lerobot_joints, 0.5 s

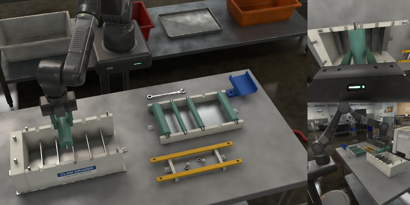R joints 24 49 61 0 70 -24, 595 -308 179, 0 1 -100, 1 100 1, 41. Torso joints 526. Base. Camera 1532 -278 1167, -68 21 -70, 28 96 2
{"j1.pos": 24.0, "j2.pos": 49.2, "j3.pos": 61.0, "j4.pos": 0.5, "j5.pos": 70.1, "j6.pos": -23.7, "grip.pos": 37, "t1.pos": 526.1, "forward.pos": 0.0, "left.pos": 0.0, "turn_left.pos": 0.0}

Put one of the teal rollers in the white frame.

{"j1.pos": 30.6, "j2.pos": 57.7, "j3.pos": 48.2, "j4.pos": 0.3, "j5.pos": 74.1, "j6.pos": -30.2, "grip.pos": 1, "t1.pos": 526.2, "forward.pos": 0.1, "left.pos": -0.2, "turn_left.pos": 0.0}
